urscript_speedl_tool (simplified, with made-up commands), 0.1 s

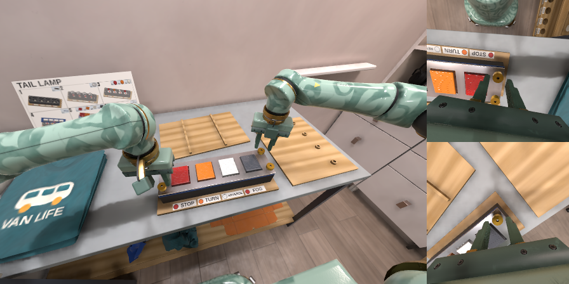R 178 372 345, 0 100 0, 97 0 -26, 34. L -154 372 203, 0 100 0, -100 0 -9, 35. Base. Head -14 46. Camera 1269, 0 72 70, 100 0 0

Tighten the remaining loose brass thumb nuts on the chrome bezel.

right: speedl(in_tool([0.000, 0.000, 0.000, -0.01, -0.03, -0.03]), a=5)
right: rq_move(176)
left: speedl(in_tool([-0.003, 0.000, 0.004, 0.00, 0.00, 0.00]), a=5)
left: rq_move(175)
set_base([0.000, 0.000, 0.00])
set_head([0.00, 0.00])
